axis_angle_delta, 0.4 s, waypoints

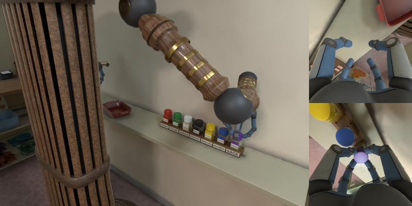R 511 -515 975, 0 0 -100, 19 -98 0, 41, tips 0 -28 178, 30 0 179, 0 33 178, -30 0 178. L 439 593 1034, 1 0 -100, 0 -100 0, 75, tips 0 47 179, 47 0 179, 0 -47 179, -47 0 179. Base. Camera -476 -788 1531, 71 59 -39, 65 -76 1

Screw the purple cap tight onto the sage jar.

right position: -0.1 -0.1 1.0; rotation: 0.00 0.00 1.00 22.2; gripper: 4.6; thumb: 0.0 -0.3 0.0; index: 0.3 0.0 0.0; middle: 0.0 0.3 0.0; ring: -0.3 0.0 0.0
left position: 0.0 0.0 0.0; thumb: 0.0 0.0 0.0; index: 0.0 0.0 0.0; middle: 0.0 0.0 0.0; ring: 0.0 0.0 0.0
base: 0.0 0.0 0.0
